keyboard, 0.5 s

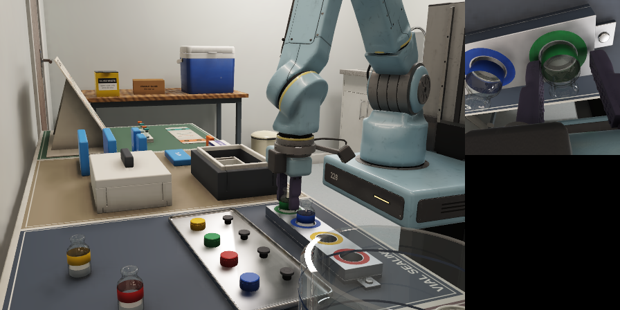R 107 266 763, 0 100 1, -33 -1 94, 38. Camera 308, 0 23 97, 100 -1 0

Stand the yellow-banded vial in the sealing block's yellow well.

> a47 r39 s61 k1 q2 j2 z3
